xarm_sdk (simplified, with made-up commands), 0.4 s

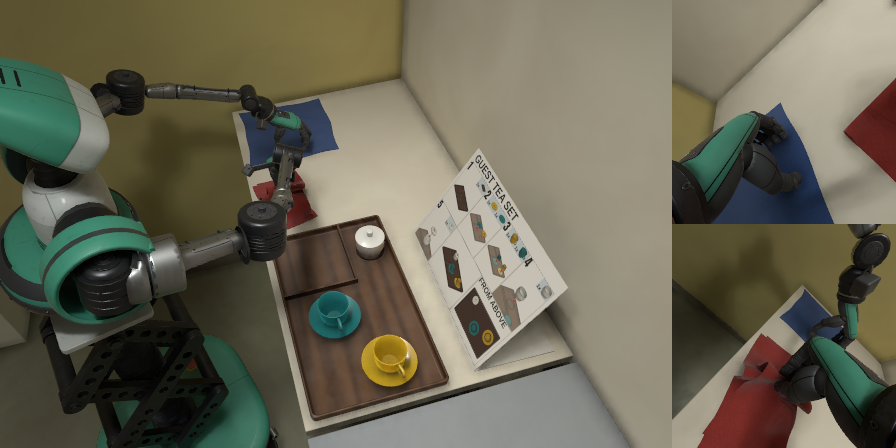R 510 146 55, -1 -1 -100, 18 98 -1, 0, tips 13 36 125, 17 50 125, 3 50 125, -13 47 122, -28 49 109. L 639 305 30, -1 0 -100, -95 32 0, 56, tips 15 -11 124, 21 -82 125, 4 -82 125, -13 -82 122, -28 -84 109. Base. Camera 106 -910 1142, 32 58 -75, 85 -53 -5
right.set_servo_cartesian([509.6, 145.7, 55.5, -179.5, -0.3, 169.4])
right.set_gripper_position(0)
right.move_thumb(13.1, 35.6, 125.2)
right.move_index(16.8, 50.2, 125.2)
right.move_middle(3.3, 49.5, 125.5)
right.move_ring(-12.8, 47.1, 122.0)
right.move_little(-27.6, 49.2, 109.5)
left.set_servo_cartesian([639.2, 304.9, 29.9, 179.8, -0.3, -108.6])
left.set_gripper_position(494)
left.move_thumb(15.3, -11.3, 124.2)
left.move_index(21.4, -81.9, 125.4)
left.move_middle(4.0, -82.3, 125.2)
left.move_ring(-12.8, -82.4, 121.7)
left.move_little(-27.8, -84.4, 109.2)
base.move(0.0, 0.0, 0.0)

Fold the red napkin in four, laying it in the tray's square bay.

right.set_servo_cartesian([506.6, 113.7, 126.7, -180.5, -0.1, 163.6])
right.move_thumb(16.9, 60.0, 116.4)
right.move_index(19.1, 36.8, 120.2)
right.move_middle(4.1, 44.2, 122.9)
right.move_ring(-12.7, 47.6, 121.8)
right.move_little(-27.5, 49.1, 109.5)
left.set_servo_cartesian([639.1, 304.8, 30.0, 179.8, -0.3, -108.6])
left.move_thumb(15.3, -11.4, 124.2)
left.move_index(21.5, -82.5, 125.4)
left.move_middle(4.0, -82.3, 125.6)
left.move_ring(-12.6, -83.0, 121.7)
left.move_little(-27.8, -84.6, 109.2)
base.move(0.1, 0.0, 0.0)
